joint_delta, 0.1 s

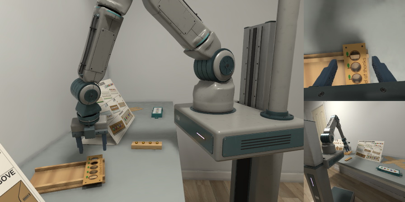R joints -15 44 -12 117 -24 23 -63, 504 -25 70, 1 -30 -95, -100 -3 0, 68. Torso joints 615. Base. Camera 425 633 362, -20 -96 -20, -98 21 -3

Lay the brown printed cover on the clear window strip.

R486526497495500483517500 B500500500
